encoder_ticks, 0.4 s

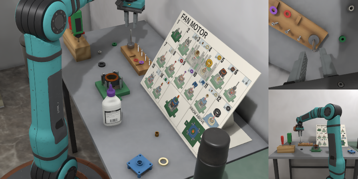R joints -23 3 98 0 79 -6, 636 244 148, 0 0 -100, -49 87 0, 26. Camera -248 -828 889, 50 60 -62, 77 -64 0
1786,2080,3162,2048,2948,1978,26

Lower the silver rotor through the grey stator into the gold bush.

1785,2086,3189,2048,2916,1980,26
